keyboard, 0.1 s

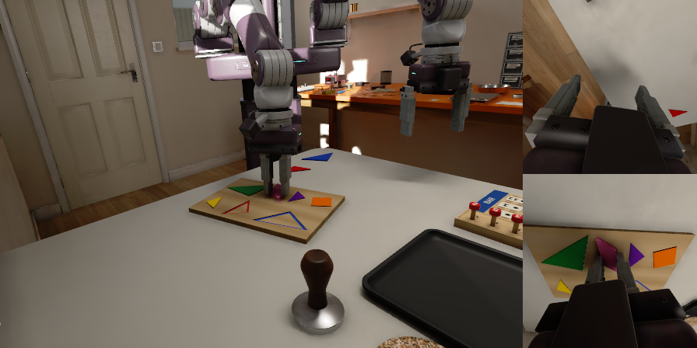R 12 251 587, -3 100 -6, 94 1 -34, 24. L 333 165 639, 0 100 1, -100 0 -7, 94. Camera 277, -3 35 94, 100 8 0

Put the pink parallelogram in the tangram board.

R> d2 s1 x5
